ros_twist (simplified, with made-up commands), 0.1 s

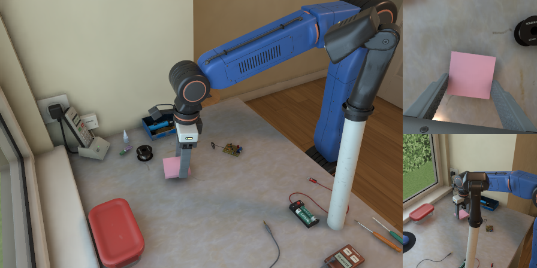R 371 496 793, 4 10 -99, 95 -31 0, 75. Camera -206 752 1418, 68 -38 -63, -48 -88 1

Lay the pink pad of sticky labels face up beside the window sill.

twist: {linear: {x: 0.022, y: 0.103, z: 0.029}, angular: {x: 0.00, y: 0.00, z: 0.17}}
gripper: {position: 0.072}
